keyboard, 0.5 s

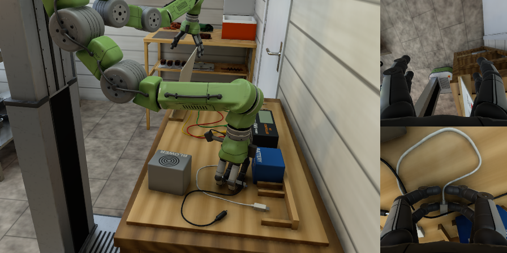R 128 525 723, -3 100 1, 48 0 88, 6, tips 18 -12 131, 18 10 131, -18 15 131, -18 -15 131. L -3 367 1618, -12 98 15, 91 17 -37, 126, tips 18 74 147, 18 -74 147, -18 -74 147, -18 74 147. Base. Camera 535, 1 44 90, 100 -3 0

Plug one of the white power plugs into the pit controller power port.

R> x5 thumb 0 6 0 index 0 -8 1
